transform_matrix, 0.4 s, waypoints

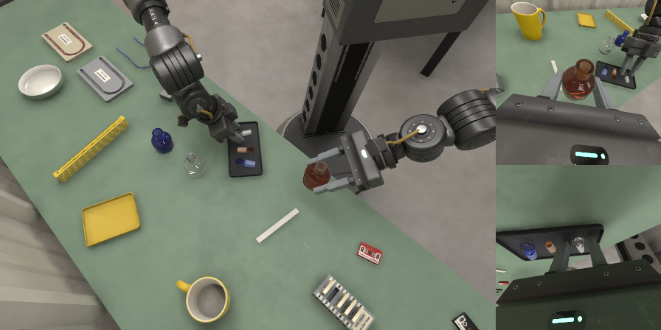R 271 -471 23, -6 45 -89, -99 -12 0, 35. L 480 -322 136, 0 -87 -50, -100 0 0, 54. Camera 719 -492 707, -45 5 -89, 14 99 -2
right matrix: 0.107 -0.992 -0.060 0.271 -0.884 -0.122 0.451 -0.471 -0.455 0.005 -0.890 0.023; gripper: 0.035
left matrix: -0.002 -1.000 0.000 0.480 -0.500 0.002 -0.866 -0.322 0.866 -0.002 -0.500 0.136; gripper: 0.054

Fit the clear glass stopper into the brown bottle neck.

right matrix: 0.107 -0.993 -0.058 0.271 -0.885 -0.121 0.450 -0.471 -0.454 0.003 -0.891 0.022; gripper: 0.000
left matrix: -0.003 -1.000 0.000 0.480 -0.499 0.001 -0.866 -0.321 0.866 -0.002 -0.499 0.136; gripper: 0.044
